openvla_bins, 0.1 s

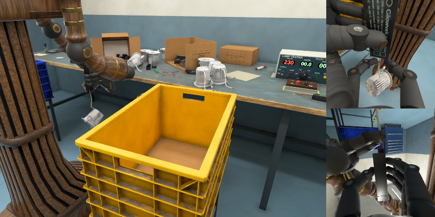R -415 -167 1243, -97 11 23, -17 40 -90, 20, tips 0 -19 144, 23 18 146, 0 18 146, -23 18 146. L -424 -104 1277, 5 71 -70, -100 3 -4, 14, tips 0 17 145, 23 -98 133, 0 -15 147, -23 -102 129. Camera 1172, 0 -91 -42

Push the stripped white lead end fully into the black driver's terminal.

128 128 128 128 128 128 9 128 128 128 128 128 128 128 128 128 128 128 128 128 128 128 128 128 128 28 128 128 128 128 128 128 128 128 128 128 128 128
